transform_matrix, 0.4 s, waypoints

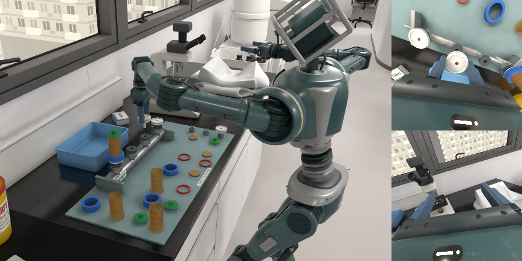R 492 -427 1195, 100 1 -1, 1 -100 1, 110. L 573 234 1030, 0 -1 -100, -39 92 -1, 50. Base. Camera -373 1225 1662, 51 -73 -45, -81 -59 3
right matrix: 0.008 0.007 1.000 0.492 0.007 -1.000 0.007 -0.427 1.000 0.007 -0.008 1.195; gripper: 0.110
left matrix: -0.920 -0.393 -0.003 0.573 -0.393 0.919 -0.015 0.234 0.008 -0.012 -1.000 1.030; gripper: 0.050
base: 0.000 0.000 0.000

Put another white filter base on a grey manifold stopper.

right matrix: 0.008 0.007 1.000 0.492 0.008 -1.000 0.007 -0.427 1.000 0.007 -0.008 1.195
left matrix: -0.920 -0.393 -0.003 0.573 -0.393 0.919 -0.015 0.235 0.008 -0.013 -1.000 0.982; gripper: 0.040
